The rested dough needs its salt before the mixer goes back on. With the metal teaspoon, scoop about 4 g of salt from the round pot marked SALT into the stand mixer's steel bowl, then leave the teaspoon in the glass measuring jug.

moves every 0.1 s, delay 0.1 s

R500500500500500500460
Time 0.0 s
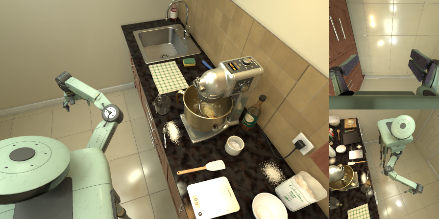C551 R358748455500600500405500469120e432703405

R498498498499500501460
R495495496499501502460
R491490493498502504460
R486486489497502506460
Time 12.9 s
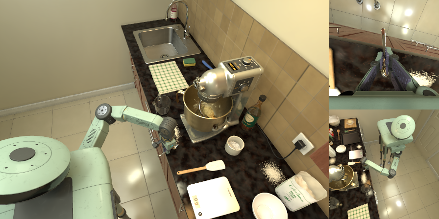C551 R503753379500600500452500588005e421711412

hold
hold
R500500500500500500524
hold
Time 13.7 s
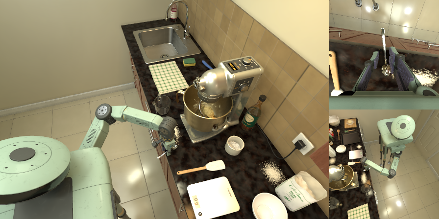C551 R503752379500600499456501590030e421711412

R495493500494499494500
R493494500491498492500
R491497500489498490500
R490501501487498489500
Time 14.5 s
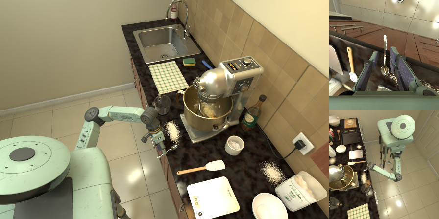C551 R496749379529591471457539581030e400727418

R489501500487498488500
R490501501486498487500
R491502501487497487500
R491504500487496488500
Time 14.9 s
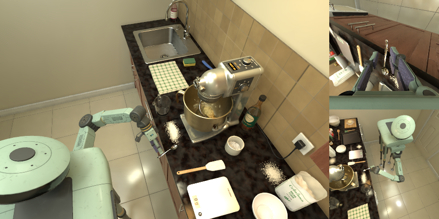C551 R491750379546577456464562570030e386744418

R492505500488496488500
R493506500488495487500
R494507501488494487500
R495508501489494487500
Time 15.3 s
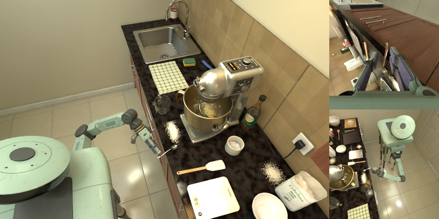C551 R488752379563558448473579555030e375763412

R495509500489494487500
R495508500489494487500
R494508501489494487500
R494508501489494487500
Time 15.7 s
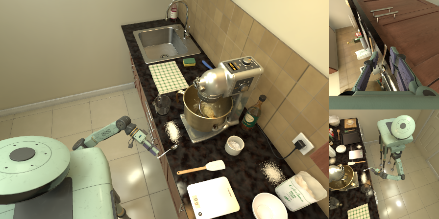C551 R486755380577535447486591539030e367784400

R494508500489494487500
R495508501489494488500
R495508501489494488500
R494508501489494488500
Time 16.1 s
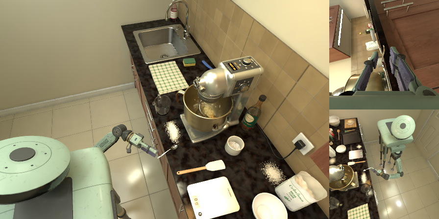C551 R483759380586510451501597523030e365804380

R495506501491494489500
R496505500492495491500
R497504500495497494500
R498502500497499496500
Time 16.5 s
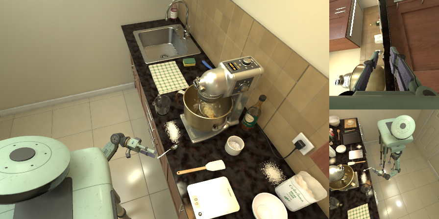C551 R481761380590490458516598510030e371818357

hold
R500501500499500500500
hold
R500500500
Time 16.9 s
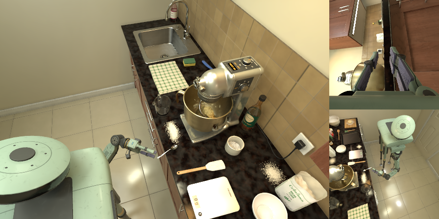C551 R481762380590487459518598508030e373820352

R501500499
R503500497501498500500
R505499495501496500500
R509498492500494500500
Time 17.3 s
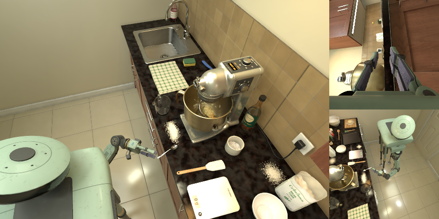C551 R482762379591487461518598509030e373820351

R512498491500493500500
R513497492500495500500
R513497494500497500500
R513498495e511502498
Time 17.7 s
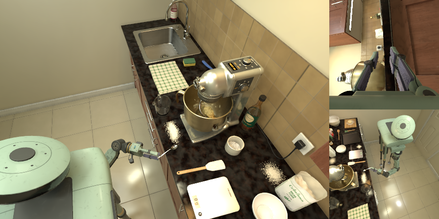C551 R488760376594487469517598511030e375821347

R512498495e513503498
R509499497
R507500498
hold
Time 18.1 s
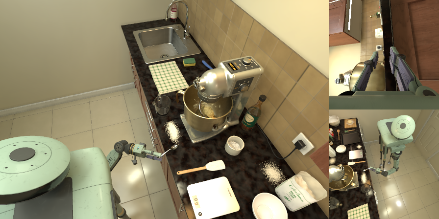C551 R492760374594487469517598511030e378822347

hold
hold
R500500500500500500470
hold
hold
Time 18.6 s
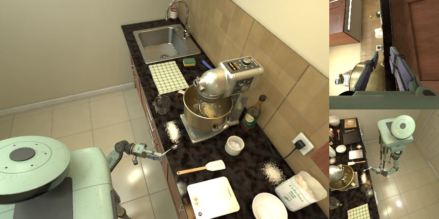C551 R492760374594487469517598511029e379822347

hold
hold
hold
hold
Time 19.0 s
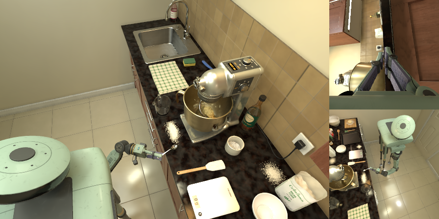C551 R492760374594487469517598511002e379822347

hold
hold
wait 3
R500497500
R501494500
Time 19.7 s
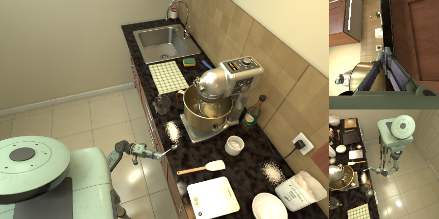C551 R492760374594487469517598511002e379822347

R504489500500500501500
R509485499498501502500
R516481498497500504500e495486544
R522477498496500505500e488475564
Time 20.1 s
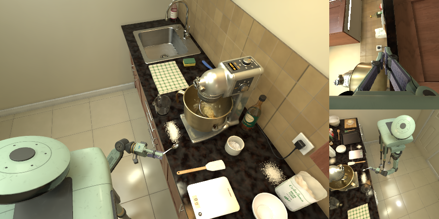C551 R494756374594489468515598510002e383822351

R529474497495500507500e500467570
R537472496493500509500e517460570
R543471494492500511500e531454567
R546470494492500512500e541450559
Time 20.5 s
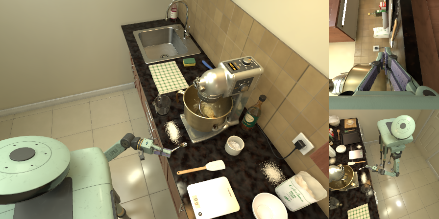C551 R506745373595498468503600503002e383808381

R547470495491500512500
R547470495491499512500
R546473495492498511500
R545475496492497510500
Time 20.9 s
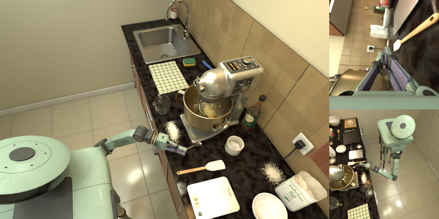C551 R529730370593513466483598489002e408779406

R543479496492495509500
R541483496493492508500
R540488496494488507500
R538493497495484505500e538480492
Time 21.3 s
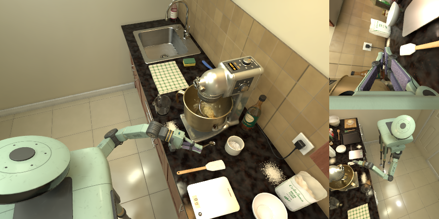C551 R545722367593520470473594479002e422767409

R536497498495482503500
R535498498495481503500
R536499498496480503500
R535500498496479503500
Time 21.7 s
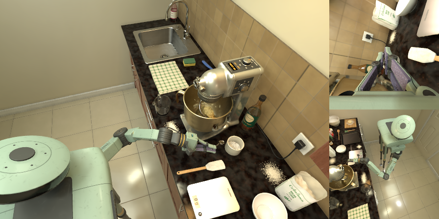C551 R561719365596524490474590465002e438759404

R534500498496479503500
R534499498496480503500
R535499498496480503500
R534500498496480502500e533470471
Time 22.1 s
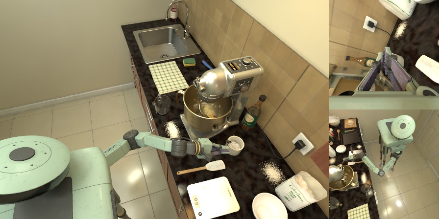C551 R576717363594529516482586452002e455750394

R533500498497480502500e529457472
R531499499497481503500
R526499500497484503500e522460468
R522500500497487502500e517462471
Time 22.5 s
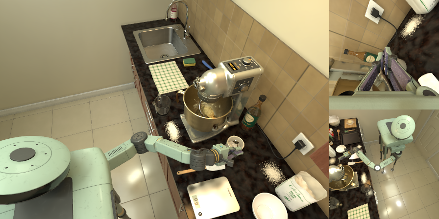C551 R590716361586534539493582444002e469735380

R515499503499490501500e510474478
R509502503499493501500e508486483
R505502504e503493492
hold
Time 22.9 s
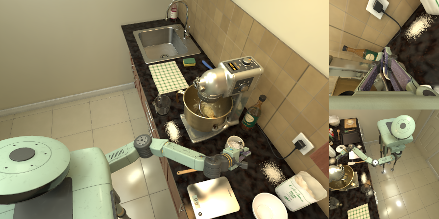C551 R597715360579537550500580441002e474724370

hold
hold
hold
hold
